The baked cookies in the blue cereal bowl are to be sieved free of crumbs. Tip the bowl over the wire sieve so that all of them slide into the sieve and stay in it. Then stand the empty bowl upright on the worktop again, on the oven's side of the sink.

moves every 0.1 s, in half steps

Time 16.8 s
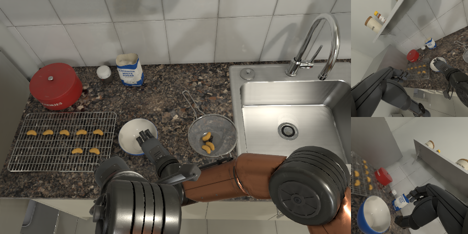C561 R466678328470581551451441565046t513509604i517569605m503569605r489569602e546601277 L471615283500600500569499427080t513510603i518411604m503411605r489410602e499559188

hold
hold
R501498498
hold
hold
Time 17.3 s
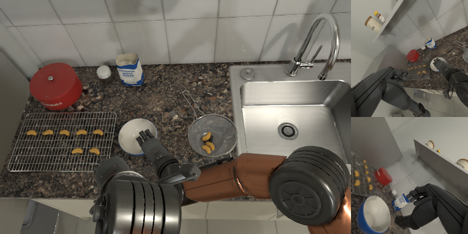C561 R466678328471581551451441565046t513509604i517569605m503569605r489569602e546601277 L471615283500600500569499427080t513510603i518411604m503411605r489410602e499559188

hold
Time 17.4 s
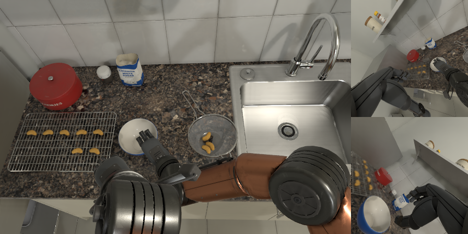C561 R466678328471581551451441565046t513509604i517569605m503569605r489569602e546601277 L471615283500600500569499427080t513510603i518411604m503411605r489410602e499559188

hold
hold
hold
hold
hold
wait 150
done
